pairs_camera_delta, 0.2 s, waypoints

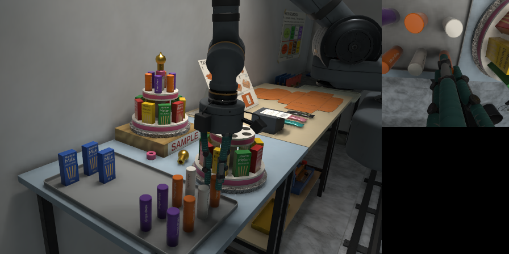R 61 130 729, -4 94 34, -25 -34 91, 25. Base. Camera 447, 4 -94 -34

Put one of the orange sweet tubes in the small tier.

position x=+1 y=-31 z=-12 rotation rx=+0.0 ry=+0.0 rz=+0.1 grip=-4 | base forward=+0 left=+0 turn_left=+0.0
